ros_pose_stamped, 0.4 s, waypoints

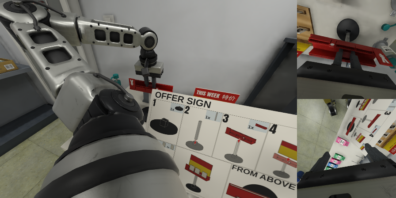R 404 10 355, 0 0 -100, 0 100 0, 110. L 227 498 192, 14 16 -98, -76 65 0, 22. Base. Head 71 36. Camera 69 83 434, 27 77 -58, 94 -33 0
right_pose: {position: {x: 0.4035, y: 0.0098, z: 0.3546}, orientation: {x: 0.000, y: 1.000, z: -0.001, w: 0.000}}
right_gripper: {position: 0.1100}
left_pose: {position: {x: 0.2274, y: 0.4984, z: 0.1916}, orientation: {x: -0.415, y: 0.904, z: 0.043, w: 0.096}}
left_gripper: {position: 0.0224}
base: {forward: 0.0000, left: 0.0000, turn_left: 0.000}
head: {pan: 1.231, tilt: 0.621}

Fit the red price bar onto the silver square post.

right_pose: {position: {x: 0.4035, y: 0.0097, z: 0.3546}, orientation: {x: 0.000, y: 1.000, z: -0.001, w: 0.000}}
left_pose: {position: {x: 0.2273, y: 0.4982, z: 0.1812}, orientation: {x: -0.417, y: 0.902, z: 0.044, w: 0.100}}
left_gripper: {position: 0.0011}
